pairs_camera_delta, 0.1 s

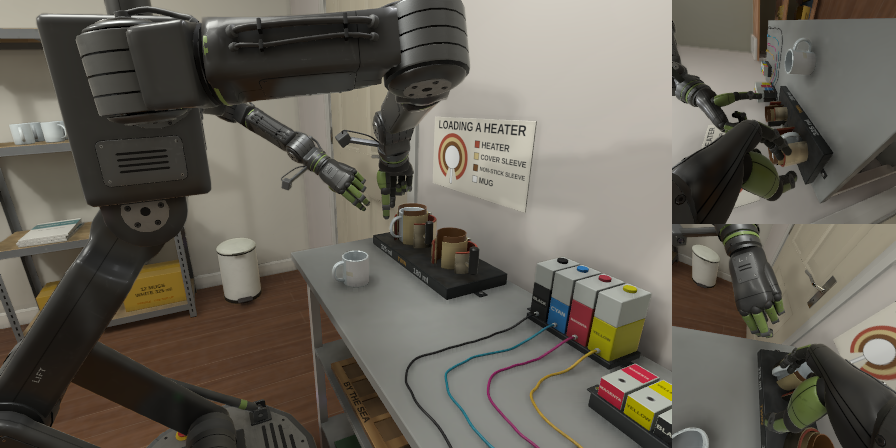R 121 -39 863, 3 94 33, 20 -33 92, 69, tips 15 5 125, 24 90 126, 7 89 125, -10 40 66, -21 40 59. L 67 -57 1000, 71 56 44, -33 -28 90, 23, tips 16 -29 124, 23 -67 125, 6 -68 125, -10 -40 65, -22 -39 59. Base. Camera 394, -5 -94 -32

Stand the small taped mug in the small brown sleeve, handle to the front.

R: position x=-36 y=+30 z=-32 rotation rx=-0.8 ry=-4.5 rz=-1.6 grip=-8 thumb thumb_x=+0 thumb_y=+3 thumb_z=+0 index index_x=+0 index_y=-1 index_z=+0 middle middle_x=+0 middle_y=-2 middle_z=+0 ring ring_x=+0 ring_y=+0 ring_z=+0 little little_x=+0 little_y=+0 little_z=+1 | L: position x=-9 y=-7 z=+19 rotation rx=+0.0 ry=-0.1 rz=+0.2 grip=+7 thumb thumb_x=-1 thumb_y=+5 thumb_z=+1 index index_x=+0 index_y=-2 index_z=+1 middle middle_x=+0 middle_y=-2 middle_z=+1 ring ring_x=+0 ring_y=+0 ring_z=+0 little little_x=+0 little_y=+0 little_z=+1 | base forward=+0 left=+0 turn_left=+0.0
